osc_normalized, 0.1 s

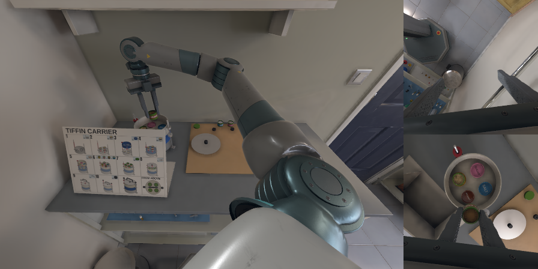R 667 -274 1115, -1 0 -100, -11 -99 0, 39. L 199 555 1193, 0 0 -100, 0 100 0, 128. Base. Head -45 41. Camera 114 -57 1462, 53 -53 -66, -70 -71 0

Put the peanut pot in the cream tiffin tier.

[0.003, 0.001, -0.055, 0.000, 0.000, 0.000, 0.44, 0.000, 0.000, 0.000, 0.000, 0.000, 0.000, -1.00, 0.000, 0.000, 0.000, 0.000, 0.000]
